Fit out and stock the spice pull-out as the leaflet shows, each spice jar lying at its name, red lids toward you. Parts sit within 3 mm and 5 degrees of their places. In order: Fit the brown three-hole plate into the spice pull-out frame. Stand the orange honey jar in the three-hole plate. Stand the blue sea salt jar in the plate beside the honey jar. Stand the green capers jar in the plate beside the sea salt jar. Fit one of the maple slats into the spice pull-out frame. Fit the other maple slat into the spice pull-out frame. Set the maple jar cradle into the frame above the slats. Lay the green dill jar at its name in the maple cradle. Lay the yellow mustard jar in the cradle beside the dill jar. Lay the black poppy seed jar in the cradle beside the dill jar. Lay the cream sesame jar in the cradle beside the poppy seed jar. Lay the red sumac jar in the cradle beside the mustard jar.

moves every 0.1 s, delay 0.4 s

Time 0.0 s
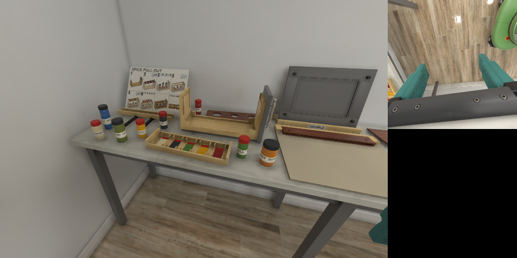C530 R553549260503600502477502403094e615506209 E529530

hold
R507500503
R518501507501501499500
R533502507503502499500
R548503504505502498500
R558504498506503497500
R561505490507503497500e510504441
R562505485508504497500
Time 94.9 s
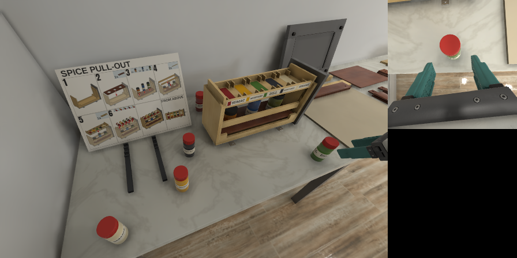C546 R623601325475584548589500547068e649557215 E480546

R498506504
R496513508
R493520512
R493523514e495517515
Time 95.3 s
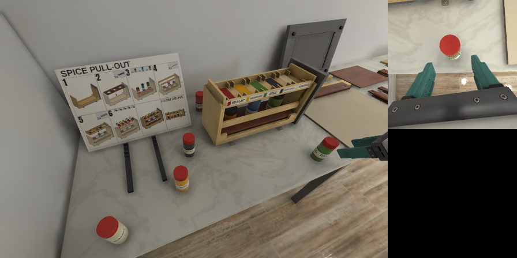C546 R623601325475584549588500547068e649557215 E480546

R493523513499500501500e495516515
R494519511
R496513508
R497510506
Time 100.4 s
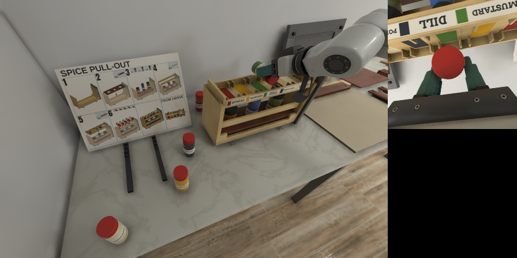C546 R564564380471554579406500465042e637528272 E480546

R501512500500499501500
R500513500e501513499
R501513500500500500500
R500511500
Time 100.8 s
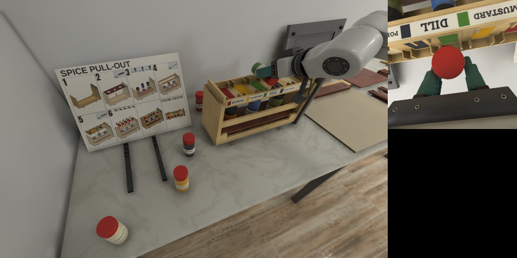C546 R564566380471554579406500465042e637528272 E480546

R500508500
R500505500
hold
hold
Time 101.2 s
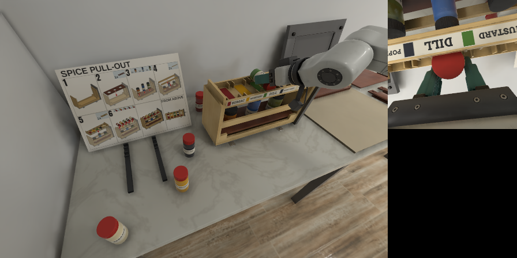C546 R564572380470554578406500465042e637533272 E480546

hold
R500500499500500500510
R500500499500500500508
hold
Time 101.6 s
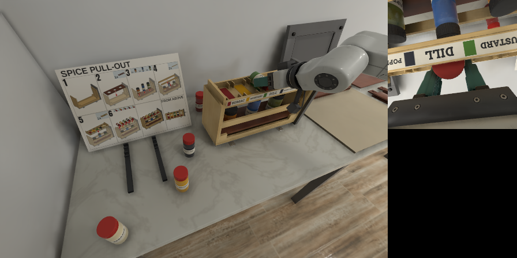C546 R564574380470554579406500465042e637535272 E480546

hold
hold
R500499500
hold
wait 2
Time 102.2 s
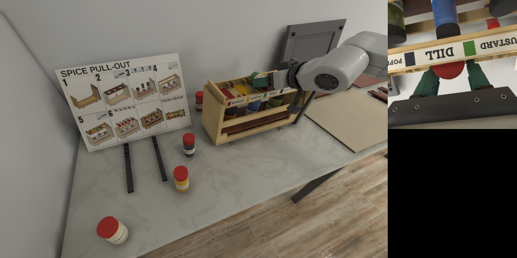C546 R564574380470554578406500465050e637535272 E480546

R501492496
R503484493
R504476492
R502472494
R501467496
R500465498
R500471500
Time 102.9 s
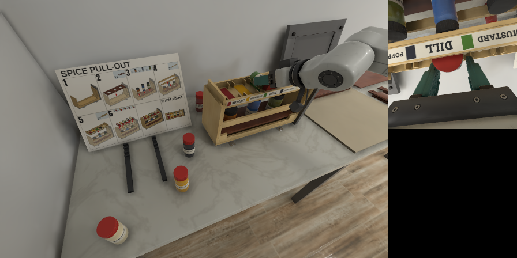C546 R565570378470554579406500465050e638533271 E480546

R500480500
R500490500
hold
hold
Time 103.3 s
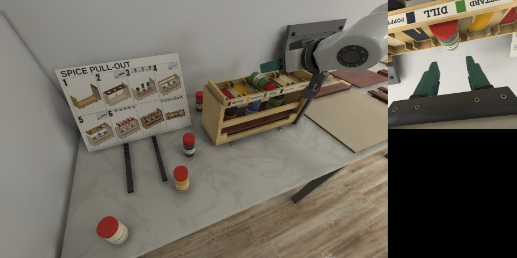C546 R565557376470554578406500465050e638524269 E480546

hold
B498496500
B495488500
B492480500
B489473500
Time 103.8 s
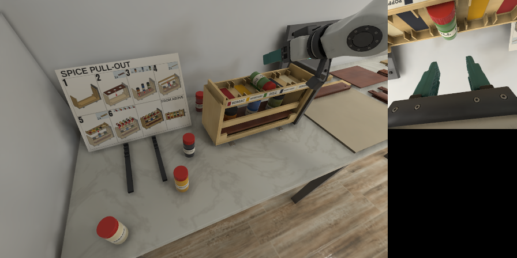C546 R565552376470554578406500465050e638521269 E480546

B487467500
B485462500
B483458500
B482457500
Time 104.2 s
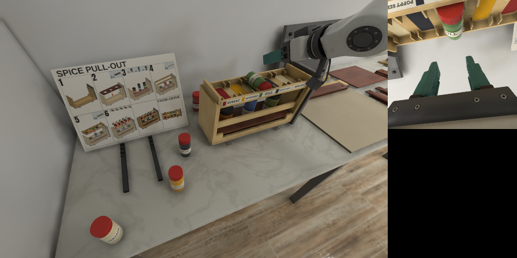C546 R565552376470554579406500465050e638521269 E480546

B482457500
B483458500
B485461500
B486466500
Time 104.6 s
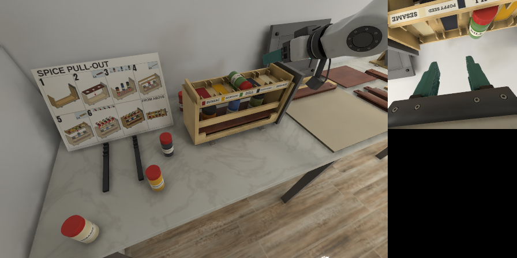C546 R565552376470554579406500465050e638521269 E480546

B489472500
B492479500
B495487500
hold
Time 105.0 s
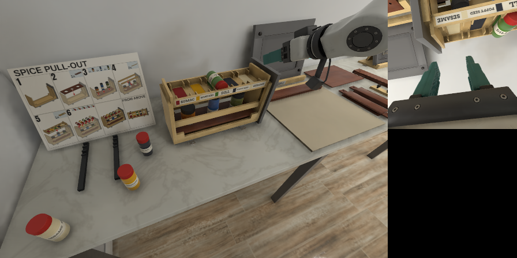C546 R565552376470554578406500465050e638521269 E480546

hold
R498501499
R490504494498501504500
R477509487495503509500
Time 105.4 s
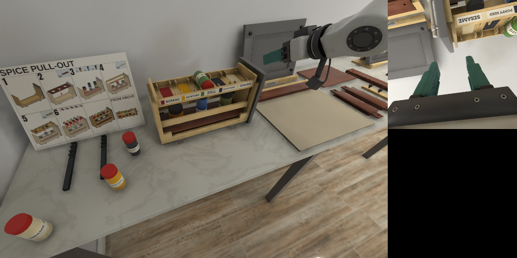C546 R565552376470554578406500465050e638521269 E480546

R462515479490506515500
R452519473486509521518
R446521471483511524500
R446520472481512526500
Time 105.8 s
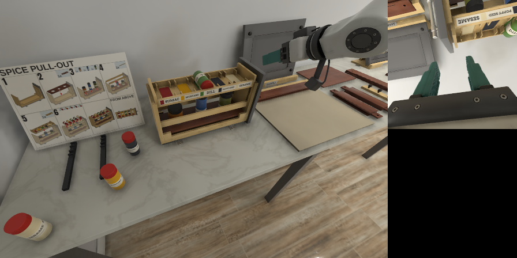C546 R564553376470555578406497465050e638521269 E480546

R447519473479513525500
R449519474478513524500
R450518474477514523500e476529524
R451518474476515522500e474531523
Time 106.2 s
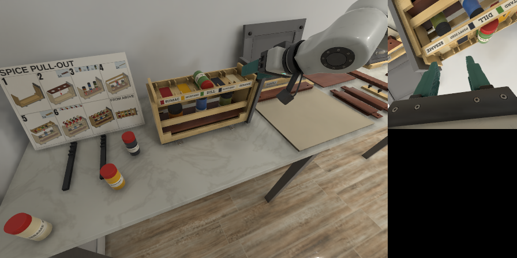C546 R545560365463559572408466480050e634528276 E480546

R451517474476516520500e471529523
R451517473475516519500
R451518471475517518500
R452517469474518516500
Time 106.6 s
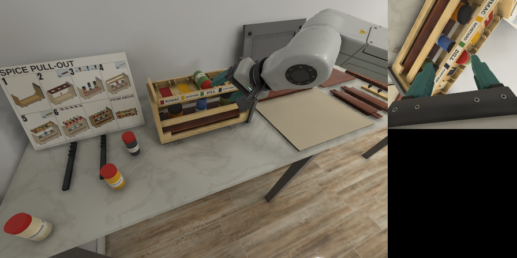C546 R523568354453565560426434513068e626539286 E480546

R452517466474519514500
R452518464473519513500
R451519461473520512500
R451519460474521510500
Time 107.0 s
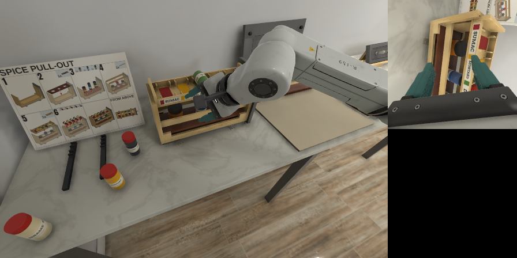C546 R502576343447570547454429553068e612551295 E480546

R451520458474520508500e448527507
R452521458475520507500e448529502
R454524462478519506500
R457525468481517504500
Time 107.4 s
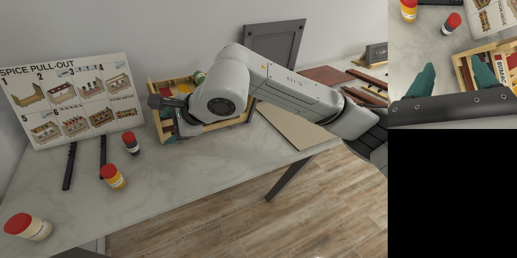C546 R482584327444576534486451586068e594561302 E480546

R469525482486513502500
R481521495491508501500
R492512501
R497504501499501500500
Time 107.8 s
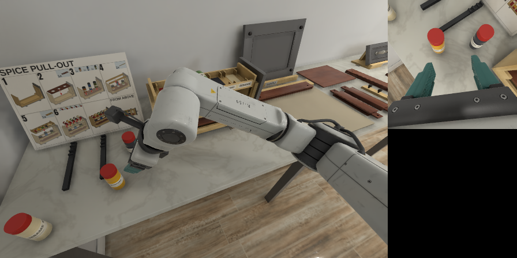C546 R461593310444580522516485597068e572573304 E480546

hold
hold
R501499500
hold
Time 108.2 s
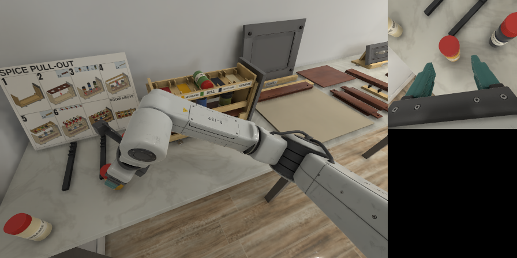C546 R452602306445582517529500596068e562579302 E480546

R497505501500500501500
R491515503
R486523504
R483527504
R484524504
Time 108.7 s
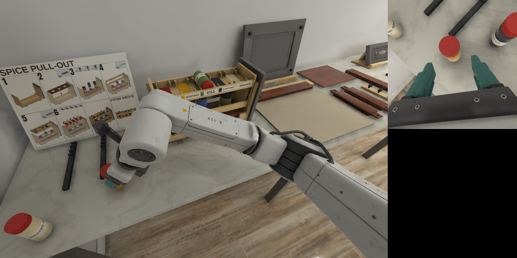C546 R451602306445582517530500595068e562578302 E480546

R488518503
R493510502
R497504501
hold
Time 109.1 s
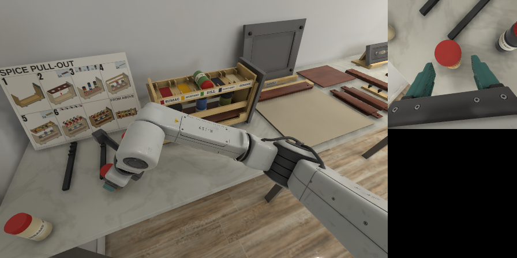C546 R445612308445582517530500595068e559582300 E480546

hold
R500499500500500500463
hold
hold
